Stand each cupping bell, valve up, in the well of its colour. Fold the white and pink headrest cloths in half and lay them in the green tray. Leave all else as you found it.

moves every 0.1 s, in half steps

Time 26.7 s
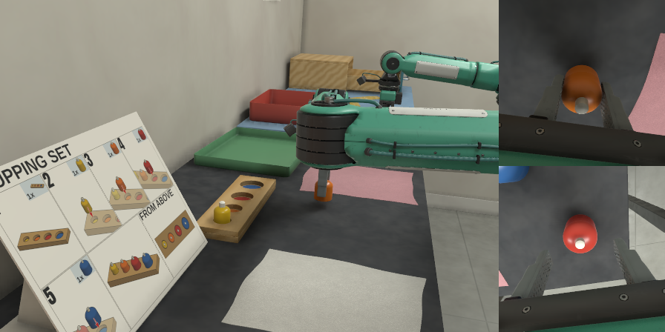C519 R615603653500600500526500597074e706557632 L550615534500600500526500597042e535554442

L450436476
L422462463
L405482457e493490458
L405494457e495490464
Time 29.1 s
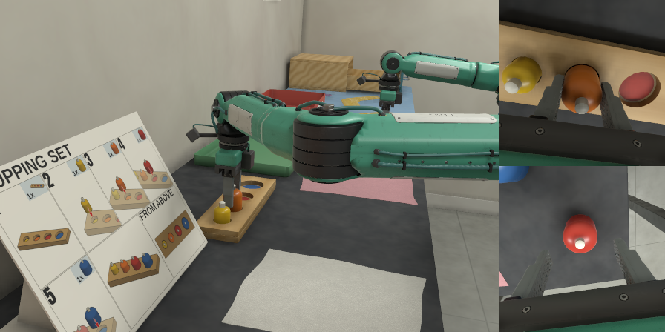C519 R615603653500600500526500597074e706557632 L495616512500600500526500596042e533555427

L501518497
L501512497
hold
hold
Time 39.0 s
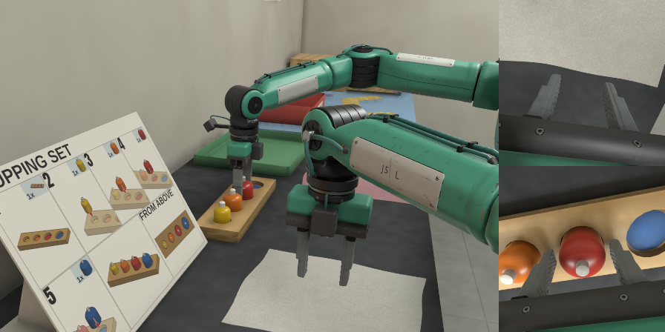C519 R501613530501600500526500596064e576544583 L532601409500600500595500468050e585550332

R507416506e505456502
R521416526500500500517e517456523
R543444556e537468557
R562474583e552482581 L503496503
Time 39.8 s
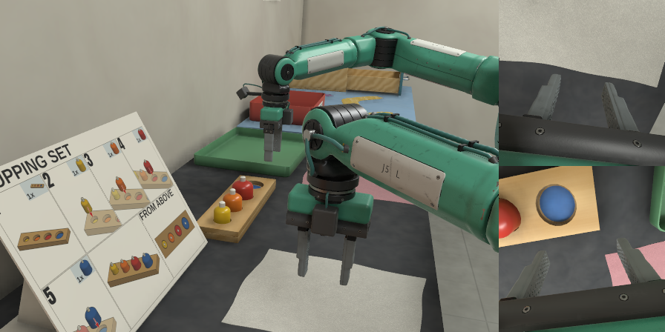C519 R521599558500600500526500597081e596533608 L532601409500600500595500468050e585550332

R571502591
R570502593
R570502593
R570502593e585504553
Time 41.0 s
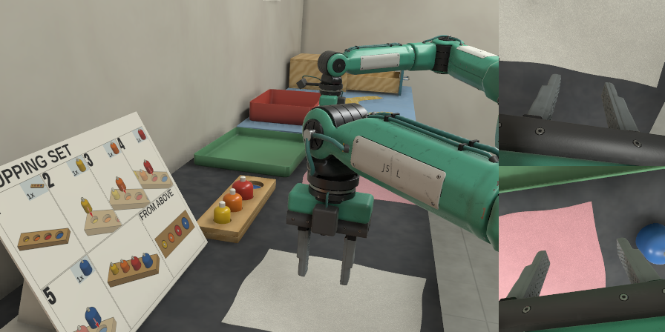C519 R564601617500600500526500597081e652540638 L532601409500600500595500468050e585550332

R571502591
R568502588
R564502585
R554500569
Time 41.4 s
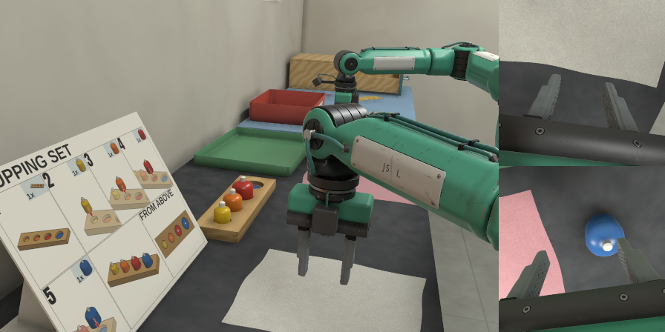C519 R578602636500600500526500596081e669545640 L532601409500600500595500468050e585550332

R538500550
R521498528
hold
hold
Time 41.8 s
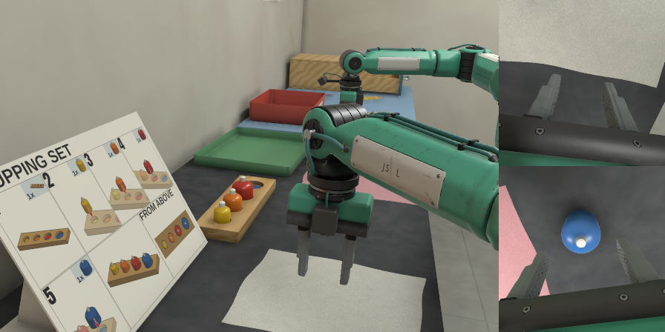C519 R581602641500600500526500597081e675546640 L532601409500600500595500468050e585550332

R501498497
hold
hold
hold
R501498497
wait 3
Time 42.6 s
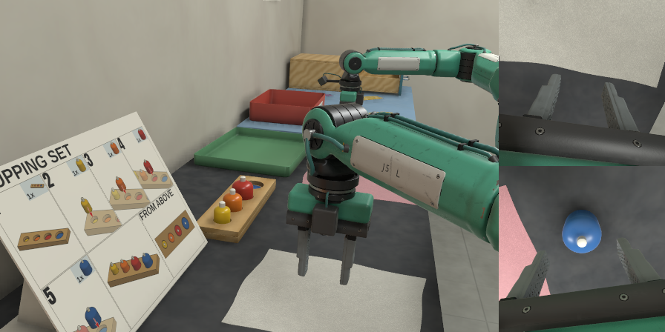C519 R581602641500600500526500596081e675546640 L532601409500600500595500468050e585550332

R499510498
R499524498501502502500
R500540500
R502550499
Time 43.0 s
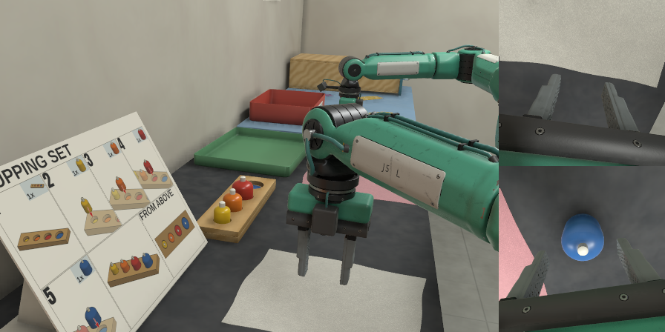C519 R581609641500600500527500596081e675547640 L532601409500600500595500468050e585550332

R502556499
R502554499e489500500
R502542499
R500526500
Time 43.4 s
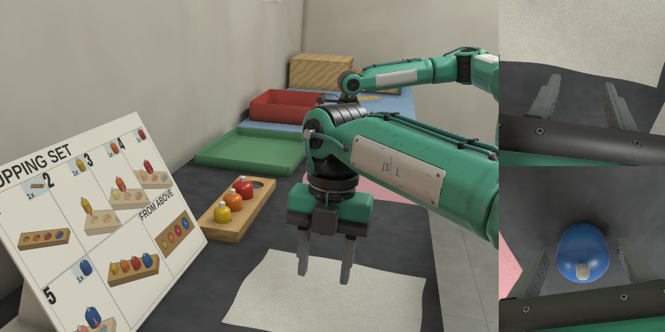C519 R581619641500600500527500596081e673548640 L532601409500600500595500468050e585549332

R502514499
hold
hold
R501498497500500500472
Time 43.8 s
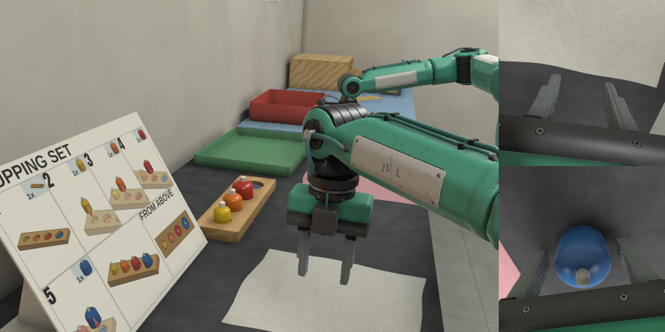C519 R581621641500600500527500596079e673548640 L532601409500600500595500468050e585549332

hold
hold
R502498499
hold
R502496499500500500495
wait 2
R502498499
R502496499
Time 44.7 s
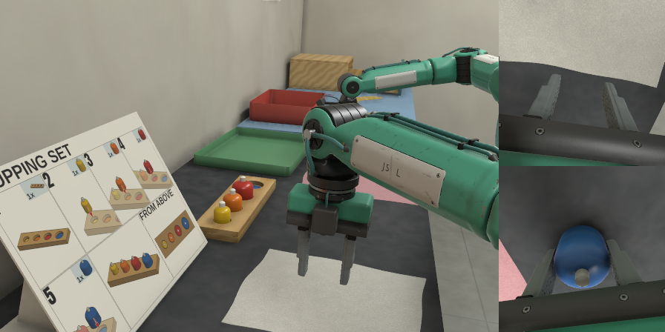C519 R581620641500600500527500596057e673548640 L532601409500600500595500468050e585549332

R502482499
R499462498
R491438488
R482424475
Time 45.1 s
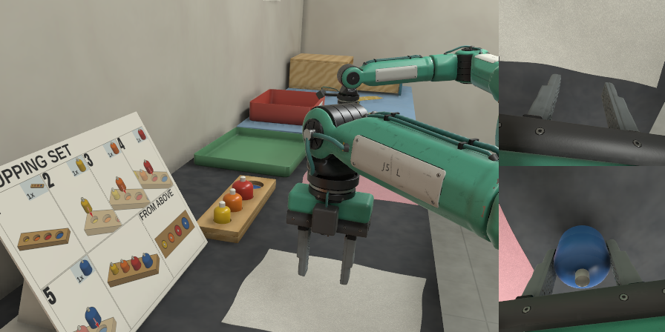C519 R580611640500600500527500596057e673547640 L532601409500600500595500468050e585549332

R463440452
R444466431e438476500
R435486420e422474498
R433492419
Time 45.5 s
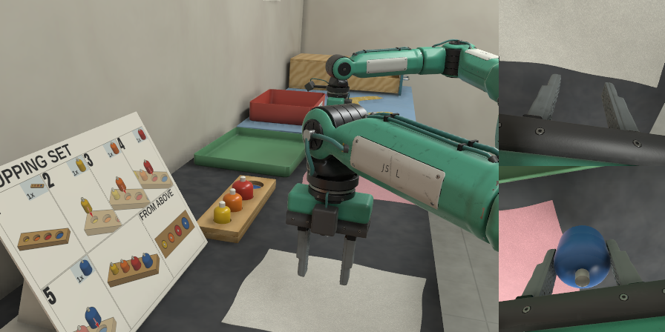C519 R568605625500600501527499596057e662543640 L532601409500600500595500468050e585550332

R435498418
R435498418
R435498418e412484482
R435498418e412484478
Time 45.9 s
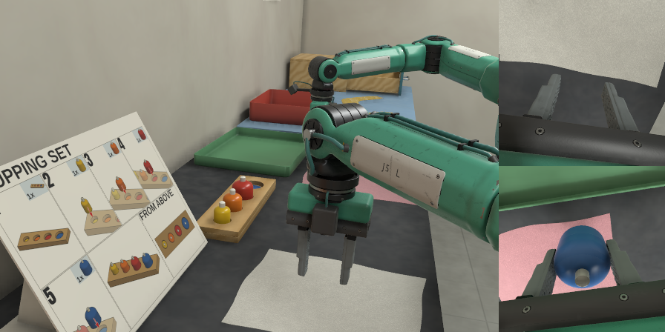C519 R554605608500600500527499596057e644540637 L532601409500600500595500468050e585550332

R433498419501498502500e413484473
R433498419
R435498418
R435498418
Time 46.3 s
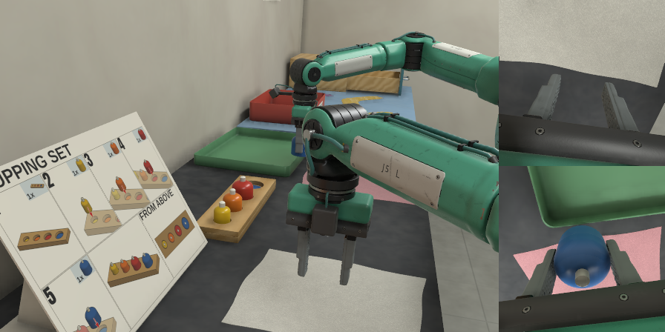C519 R539605590500600501526499596057e626537630 L532601409500600500595500468050e585550332

R433498419e414492454
R433498421e414490447
R435496420
R435496418
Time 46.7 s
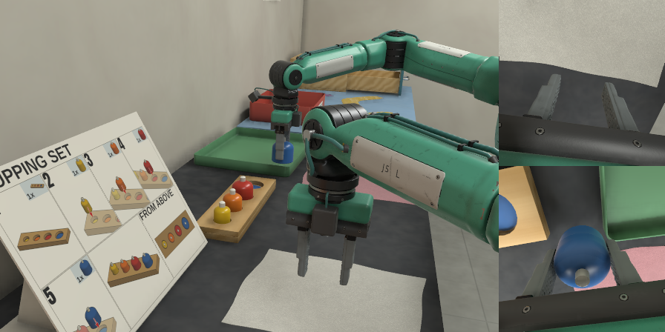C519 R525605573500600501526499596057e607536619 L532601409500600500595500468050e585550332

R435498420
R435500420e424504430
R440500427e433504431
R447504433e443508436
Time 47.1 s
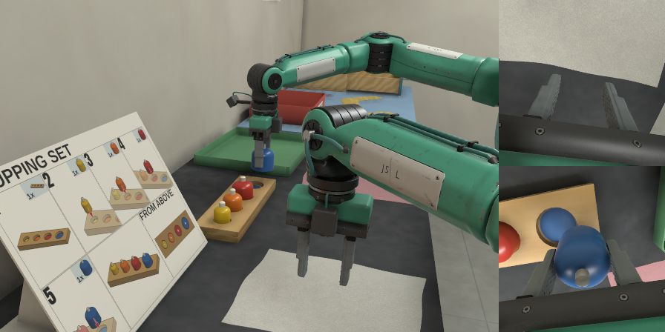C519 R511605556500600501526499596057e592537605 L532601409500600500595500468050e585550332

R463510452e457510450
R479512474
R493508492
R499502498
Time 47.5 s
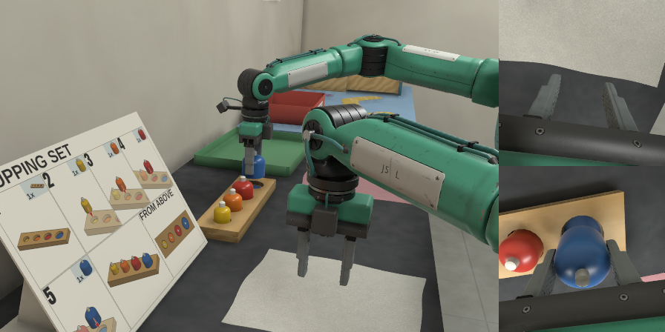C519 R507608550500600501526499596057e586538598 L532601409500600500595500468050e585550332

hold
hold
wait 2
R501498504
R502498506
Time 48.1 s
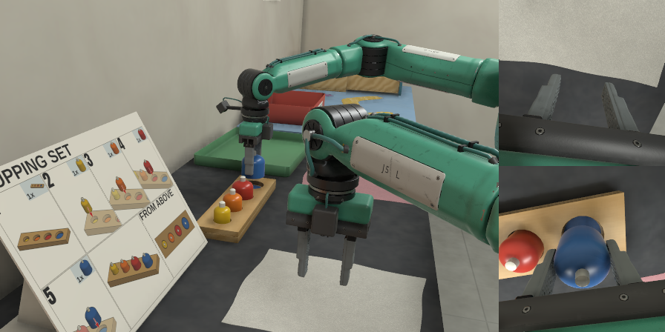C519 R506608550500600501526499596057e586538598 L532601409500600500595500468050e585550332

hold
hold
hold
R503510501
R500522500
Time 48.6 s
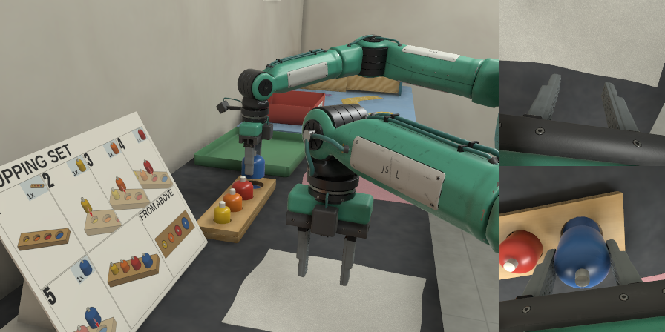C519 R507609551500600501526499596057e586539598 L532601409500600500595500468050e585550332

R500524500
R503518501
R503516501
R503516501
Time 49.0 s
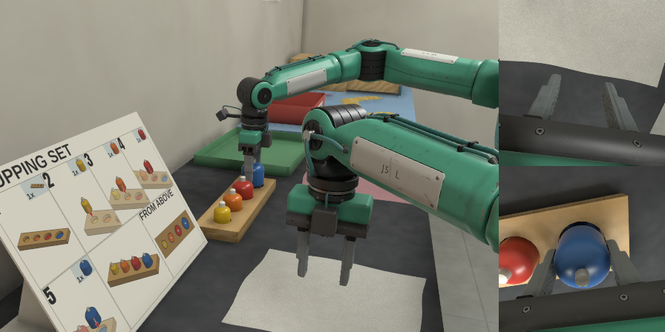C519 R506613551500600501526499596057e586542598 L532601409500600500595500468050e585550332

R503516501
R503516501
R503510501
hold
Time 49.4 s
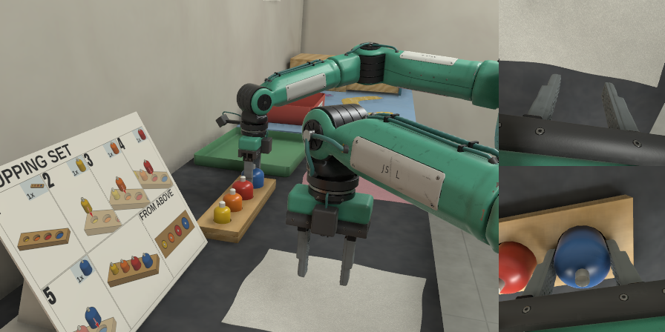C519 R506617551500600501526499596057e585544598 L532601409500600500595500468050e585550332

hold
R503498501498500501514
hold
hold
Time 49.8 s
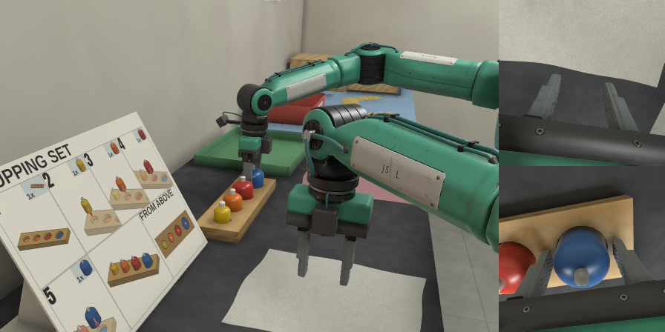C519 R506617551500600500526500596071e585544598 L532601409500600500595500468050e585550332

hold
R503494501
R503480501
R503462501
R503436501e500464496
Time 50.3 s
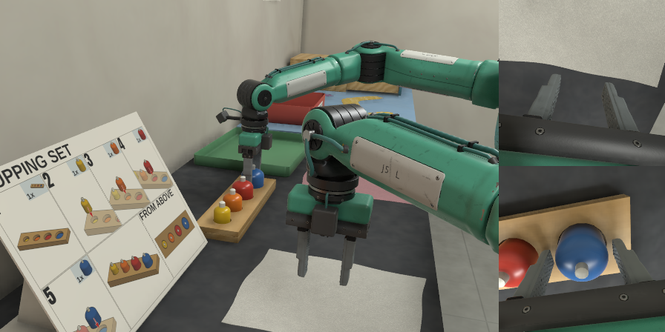C519 R506613551500600500526500596071e586542598 L532601409500600500595500468050e585550332

R505420496500498500479
R511428479500490500500
R520450462500480500500
R529474442500472500500
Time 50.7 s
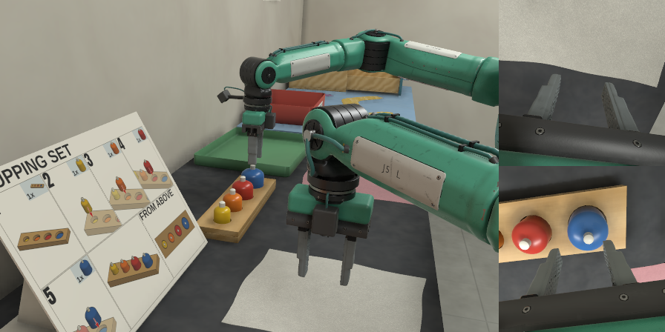C519 R508599547499600500519500598050e586534598 L532601409500600500595500468050e585550332

R535490429500466500500
R538500421500464500500
R538500421500464500500e484494474
R538500419500462500500
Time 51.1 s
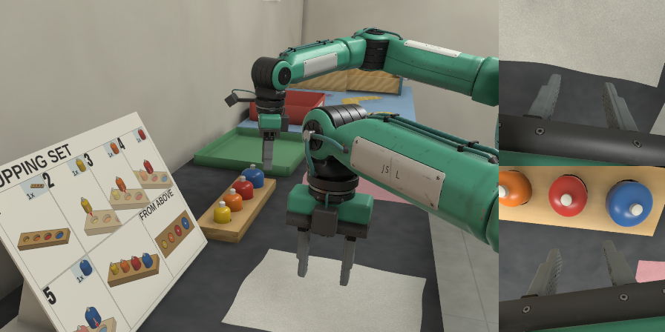C519 R516599531499600500494500600050e584533594 L532601409500600500595500468050e585550332

R538500421500462500500
R538500421499462498500
R538500421499464498500
R538500421500464500500e479498461
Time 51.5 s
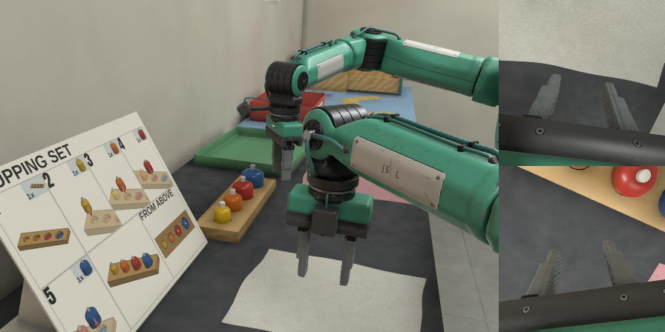C519 R524599514500600500466500594050e580533587 L532601409500600500595500468050e585550332

R538500421498462501500e481494460
R537498422498464501500e479500457
R538500421500464500500
R538500421500462500500
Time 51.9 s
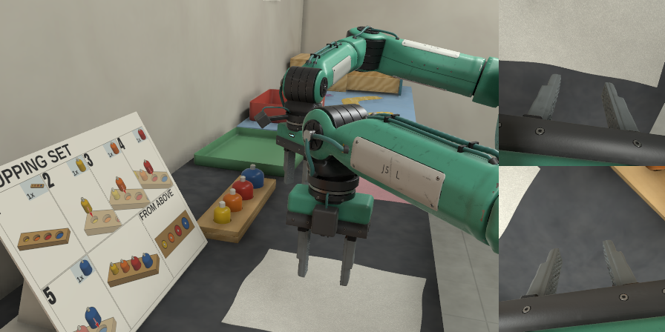C519 R531599496499600500442500582050e576532578 L532601409500600500595500468050e585550332

R538500421500462500500
R538500421500464500500
R538498421500464500500e481504445
R538500421498464501500e483498438
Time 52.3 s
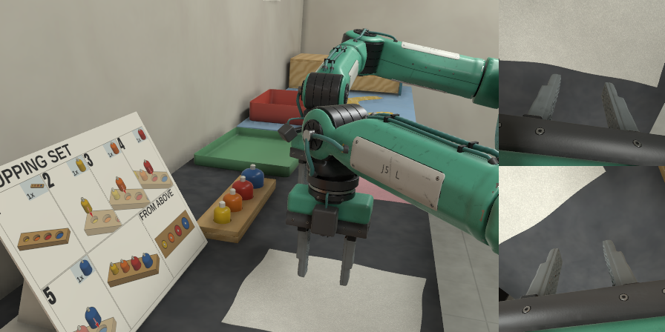C519 R539599480500600500422500563050e572533567 L532601409500600500595500468050e585550332

R538500421498464501500
R537500424500464500500
R535498429500466500500
R530498444500472500500
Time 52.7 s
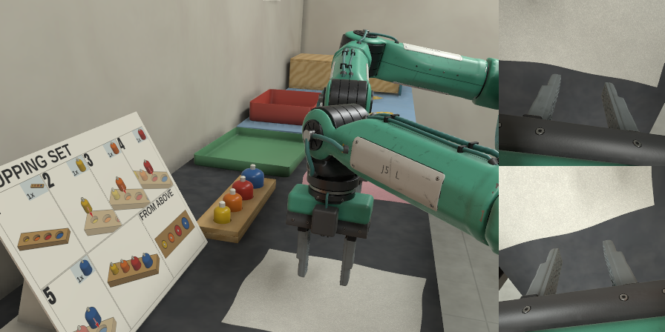C519 R547600463500600500408500540050e569534553 L532601409500600500595500468050e585550332

R520498462500482500500
R511498483498490501500
R505498496
hold
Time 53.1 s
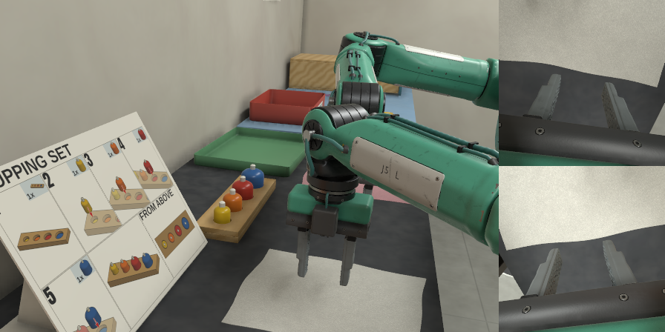C519 R549600458499600499405500531050e568534549 L532601409500600500595500468050e584550332

hold
R502516499 L503516501
R504538499502502499500 L503536503
R504562499e494530485 L501560504
